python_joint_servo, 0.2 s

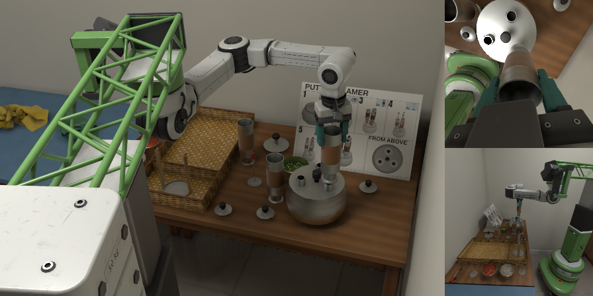R joints 18 90 85 95 -91 -94 -130, 513 -441 321, 0 0 -100, 29 -96 0, 59. Torso joints 474. Base. Camera -796 -369 1249, 79 15 -59, 13 -99 -8
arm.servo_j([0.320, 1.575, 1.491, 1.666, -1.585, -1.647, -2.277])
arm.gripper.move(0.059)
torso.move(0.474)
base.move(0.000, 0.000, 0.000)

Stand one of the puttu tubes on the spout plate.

arm.servo_j([0.315, 1.558, 1.503, 1.672, -1.568, -1.638, -2.277])
arm.gripper.move(0.049)
base.move(0.000, 0.000, 0.001)
